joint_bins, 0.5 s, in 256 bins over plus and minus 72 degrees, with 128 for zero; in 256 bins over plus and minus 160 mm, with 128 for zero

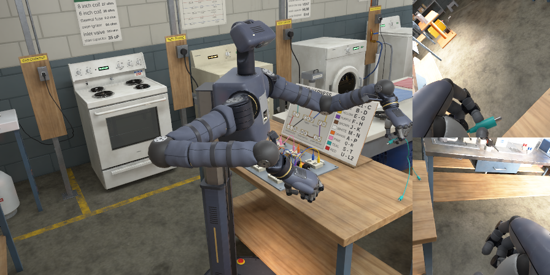R joints 98 121 -95 123 112 -60 -7, 319 -430 273, -6 34 -94, 98 17 0, 13, tips 17 27 107, 17 67 108, 7 43 74, -10 40 66, -21 40 59. L joints 60 22 -43 84 65 -81 -12, 614 68 247, -2 -2 -100, -58 82 0, 0, tips 18 -35 106, 19 -56 107, 6 -45 63, -10 -43 56, -22 -42 51. Torso joints 819. Base. Camera 406 -1381 865, -34 86 -38, 94 34 -8

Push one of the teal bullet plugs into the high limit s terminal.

128 128 128 128 128 128 128 35 128 128 128 128 128 128 128 128 128 128 128 128 128 128 128 153 127 127 134 125 115 117 0 127 137 135 126 120 135 128 128 127 128 128 128 128 128 127 128 128 128 128
